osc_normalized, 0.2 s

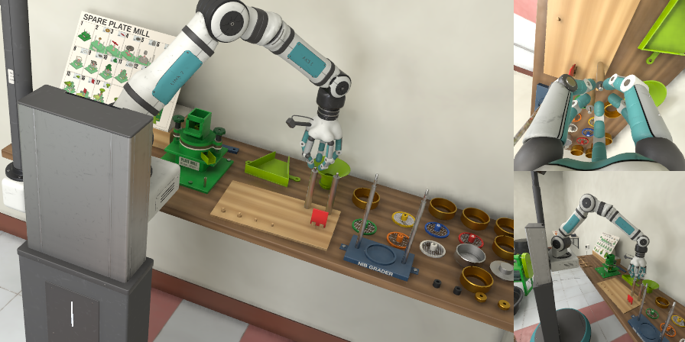R 486 -393 174, 0 0 -100, 87 -50 0, 30, tips 0 -23 147, 22 -7 147, 14 19 147, -14 18 147, -22 -7 146. Base. Camera -1106 -655 1119, 82 22 -53, 34 -93 13

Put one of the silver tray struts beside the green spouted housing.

[0.008, 0.007, -0.084, -0.004, -0.006, -0.007, 0.62, 0.000, 0.000, 0.000, 0.000, 0.000, 0.000, 0.000, 0.000, 0.000, 0.000, 0.000, 0.000, 0.000, 0.000, 0.000, 0.000, 0.000, 0.000]
